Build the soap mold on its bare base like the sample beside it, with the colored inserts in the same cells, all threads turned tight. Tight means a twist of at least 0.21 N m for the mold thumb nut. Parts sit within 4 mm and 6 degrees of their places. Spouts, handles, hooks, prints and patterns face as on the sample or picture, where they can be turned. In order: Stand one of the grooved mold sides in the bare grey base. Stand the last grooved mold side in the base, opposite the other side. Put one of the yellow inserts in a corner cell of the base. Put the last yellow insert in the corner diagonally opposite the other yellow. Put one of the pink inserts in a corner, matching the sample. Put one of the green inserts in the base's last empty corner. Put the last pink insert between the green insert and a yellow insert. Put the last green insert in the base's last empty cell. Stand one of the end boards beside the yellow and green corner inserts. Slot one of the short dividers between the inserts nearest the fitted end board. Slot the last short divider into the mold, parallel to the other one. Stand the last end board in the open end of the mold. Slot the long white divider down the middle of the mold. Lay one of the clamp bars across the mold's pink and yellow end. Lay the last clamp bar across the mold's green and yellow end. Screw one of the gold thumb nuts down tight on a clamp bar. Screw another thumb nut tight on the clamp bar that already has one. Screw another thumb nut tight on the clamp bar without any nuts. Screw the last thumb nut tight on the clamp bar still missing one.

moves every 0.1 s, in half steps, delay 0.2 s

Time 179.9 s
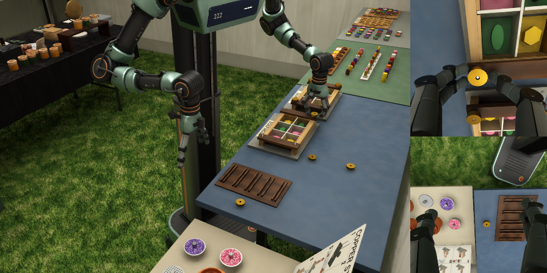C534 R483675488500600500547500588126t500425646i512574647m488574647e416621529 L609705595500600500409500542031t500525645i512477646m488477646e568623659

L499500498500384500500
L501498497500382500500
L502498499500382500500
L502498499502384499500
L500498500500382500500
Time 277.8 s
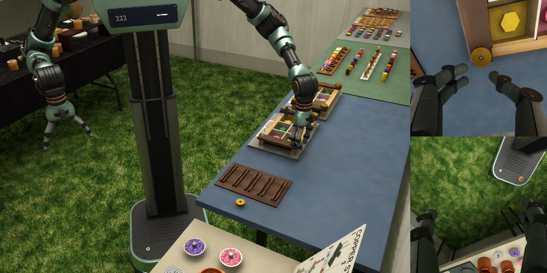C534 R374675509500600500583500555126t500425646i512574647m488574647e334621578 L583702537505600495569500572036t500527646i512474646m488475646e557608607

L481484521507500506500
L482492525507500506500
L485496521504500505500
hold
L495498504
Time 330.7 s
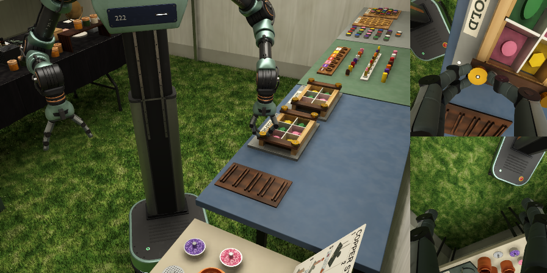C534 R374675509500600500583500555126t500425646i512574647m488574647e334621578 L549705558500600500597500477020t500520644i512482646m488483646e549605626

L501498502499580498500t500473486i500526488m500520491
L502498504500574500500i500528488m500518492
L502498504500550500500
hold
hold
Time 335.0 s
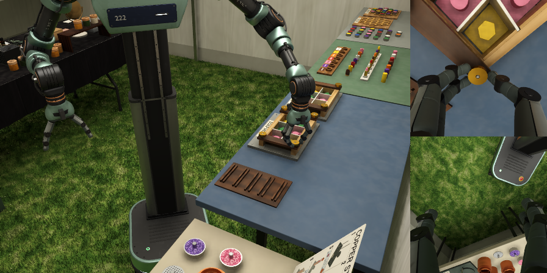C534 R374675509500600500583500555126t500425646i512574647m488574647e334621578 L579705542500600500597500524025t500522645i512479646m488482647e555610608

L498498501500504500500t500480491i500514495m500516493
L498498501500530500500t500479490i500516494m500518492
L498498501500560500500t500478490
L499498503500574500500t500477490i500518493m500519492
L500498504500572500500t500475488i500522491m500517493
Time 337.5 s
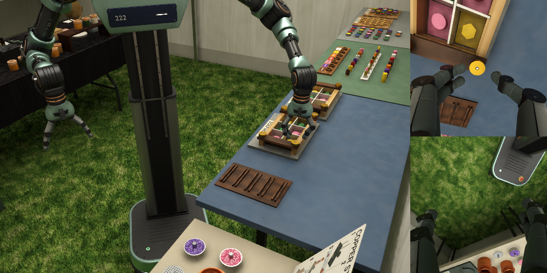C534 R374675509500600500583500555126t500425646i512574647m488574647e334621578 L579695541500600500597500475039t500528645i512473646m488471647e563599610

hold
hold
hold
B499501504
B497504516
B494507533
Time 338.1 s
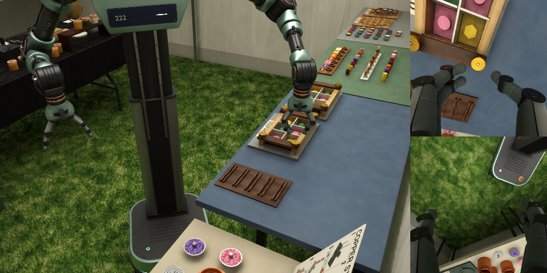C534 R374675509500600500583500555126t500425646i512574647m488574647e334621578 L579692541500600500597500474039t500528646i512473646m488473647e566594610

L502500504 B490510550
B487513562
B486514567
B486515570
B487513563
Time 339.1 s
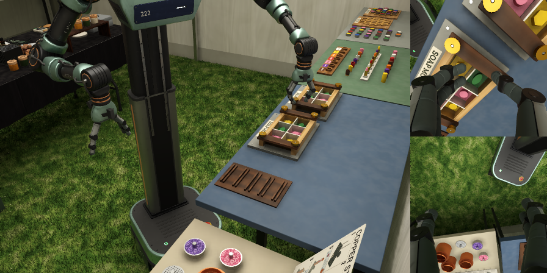C534 R412675506500600500559500580126t500425646i512574647m488574647e351621556 L594692606500600499600500509039t500528646i512473646m488473647e558594665

hold
hold
hold
hold
L489500505500494500500t500499500i500501500m500501500
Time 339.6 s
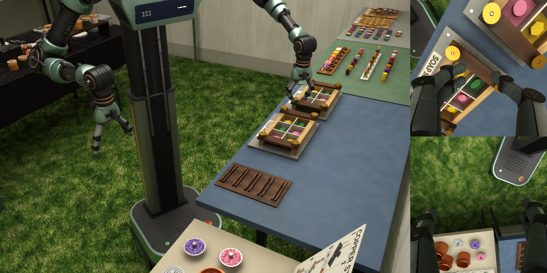C534 R414675505500600500558500581126t500425646i512574647m488574647e352621556 L594692608500600500599500511039t500528646i512473646m488473647e557594667

L474504506500488500500
L451518512500476500500
L434532519500466500500
L440534517500468500500
L462524512500480500500
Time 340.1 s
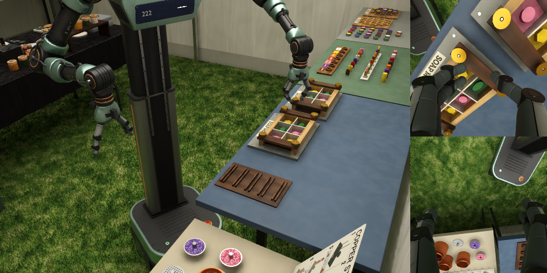C534 R414675505500600500558500581126t500425646i512574647m488574647e352621556 L589693609500600500598500519037t500528646i512474646m488473647e556594669

L483512505500490500500
hold
L500498500
hold
L498500501
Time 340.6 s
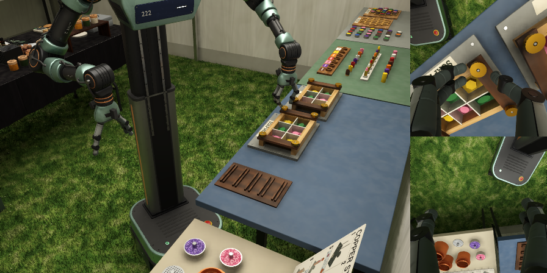C534 R414675506500600500558500581126t500425646i512574647m488574647e352621556 L580699612500600500593500536037t500527646i512474646m488473647e550598672

L499508503500494500500
L499518503500486500500
L498522501500486500500
L499520498500492500500t500495500i500504500m500504500
L500516500t500489500i500511500m500511500
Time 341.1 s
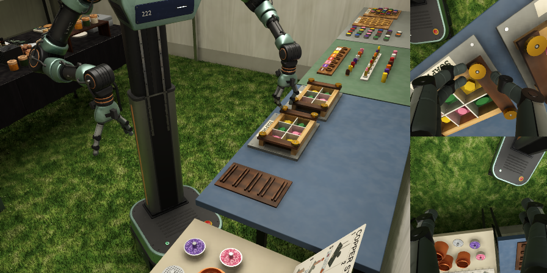C534 R414675506500600500558500581126t500425646i512574647m488574647e352621556 L580702612500600500591500541037t500527646i512474646m488473647e547602671

L498510501t500493498i500505499m500505499
Lt500497500i500502500m500502500
Lm500505500
Lt500501500m500504500
hold
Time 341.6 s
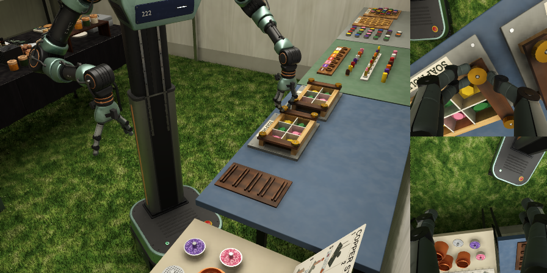C534 R414675505500600500558500581126t500425646i512574647m488574647e352621556 L580705612500600500590500543024t500521645i512479646m488481647e545605670

Lt500492497i500505498m500505498
Lt500484495i500511497m500511496
hold
L500498500500504500500t500485495i500511497m500512496
L498498501500530500500t500483493i500513496m500514495
L498498501500560500500t500480491i500516494m500517493
L499498498500576500500
L498498501500574500500t500477489i500517493m500518492
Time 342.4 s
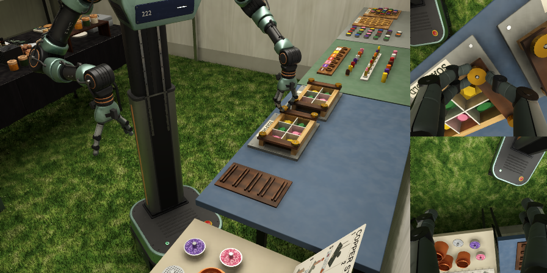C534 R414675505500600500558500581126t500425646i512574647m488574647e352621556 L580705612500600500595500530019t500518645i512482646m488483646e545605670

L497498503499546498500t500474487i500520492m500518492
L497498508502518499500t500472485i500524490m500518492
L499498509502504499500i500525490
Lt500472485i500526489m500516493
Lt500478490i500520493m500512495
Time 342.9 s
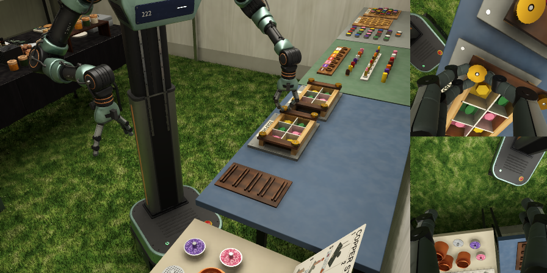C534 R414675505500600500558500581126t500425646i512574647m488574647e352621556 L580705611500600500599500489016t500517644i512480646m488488645e545606669

L498498512500496500500t500493497i500507498m500504498
L498498512500492500500t500501500i500499500m500499500
L500496511502492499500t500502500i500498500m500498500
L499496509502492499500t500503500i500497500m500497500
L499496509t500503500i500496500m500496500
L499494509t500508500i500493500m500489500
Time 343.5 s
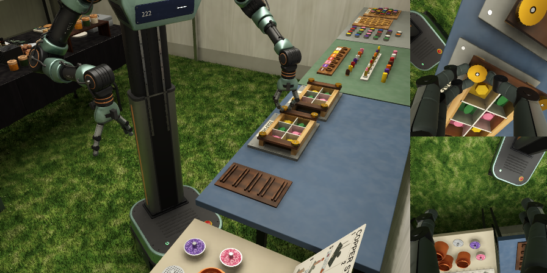C534 R414675505500600500558500581126t500425646i512574647m488574647e352621556 L580705611500600499600500493020t500519645i512478646m488486645e545606670

L498486505t500508500i500496500m500487500
L496474495500502500500i500499500m500489500
L482446468500514500500t500510500i500492500m500487500
L464420441500526500500t500511501i500490501m500489501
L443404431500538500500
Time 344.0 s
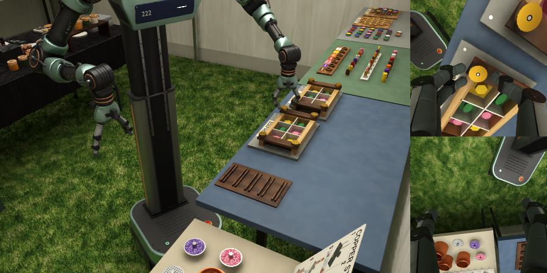C534 R414675506500600500558500581126t500425646i512574647m488574647e352621556 L580702611500600500600500494038t500528645i512472646m488473646e547603671

L424400432500548500500i500494500
L410416457501552502500t500502500
L406438487501554502500
L403468521500552500500
L407488541498546501500
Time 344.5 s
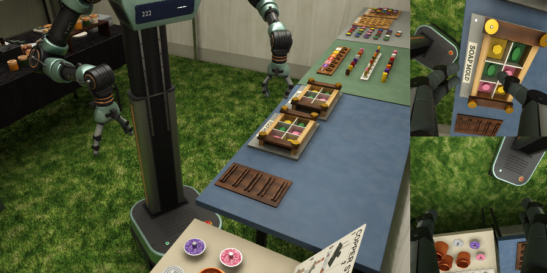C534 R414675505500600500558500581126t500425646i512574647m488574647e352621556 L565680596500600500591500459059t500539646i512463647m488462647e553596671

L430496540499532503500
L460498528501520502500
L484500513
hold
hold
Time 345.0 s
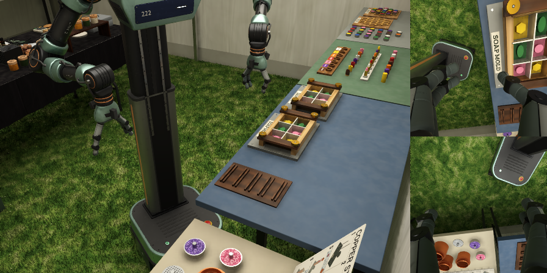C534 R414675506500600500558500581126t500425646i512574647m488574647e352621556 L545675603500600500572500431060t500539646i512462647m488462647e554587676

hold
hold
hold
hold
hold
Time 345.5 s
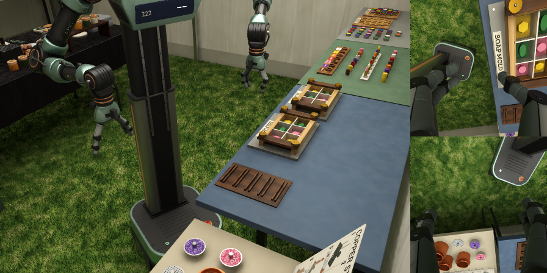C534 R414675505500600500558500581126t500425646i512574647m488574647e352621556 L544675603500600500571500430060t500539646i512462647m488462647e554586676

hold
hold
hold
hold
hold
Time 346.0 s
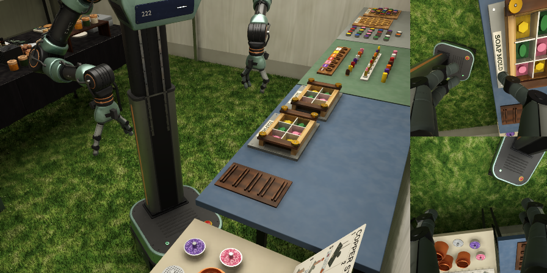C534 R414675505500600500558500581126t500425646i512574647m488574647e352621556 L544675603500600500571500430060t500539646i512462647m488462647e554586676

done
